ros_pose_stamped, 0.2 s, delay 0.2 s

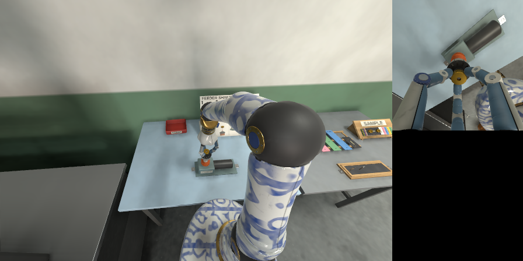R 428 105 185, 0 0 -100, -89 -45 0, 28, tips 0 -19 147, 21 12 148, -20 11 147. Base. Camera 21 152 744, 70 1 -71, 1 -100 0
pose: {position: {x: 0.4276, y: 0.1054, z: 0.1851}, orientation: {x: -0.852, y: 0.524, z: 0.000, w: 0.003}}
gripper: {position: 0.0280}
thumb: {thumb_x: 0.0000, thumb_y: -0.0195, thumb_z: 0.1468}
index: {index_x: 0.0206, index_y: 0.0116, index_z: 0.1476}
middle: {middle_x: -0.0199, middle_y: 0.0113, middle_z: 0.1472}
base: {forward: 0.0000, left: 0.0000, turn_left: 0.000}

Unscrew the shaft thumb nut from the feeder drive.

pose: {position: {x: 0.4278, y: 0.1058, z: 0.1849}, orientation: {x: -0.852, y: 0.524, z: 0.000, w: 0.003}}
gripper: {position: 0.0097}
thumb: {thumb_x: 0.0000, thumb_y: 0.0004, thumb_z: 0.1338}
index: {index_x: -0.0091, index_y: -0.0050, index_z: 0.1256}
middle: {middle_x: 0.0088, middle_y: -0.0045, middle_z: 0.1263}
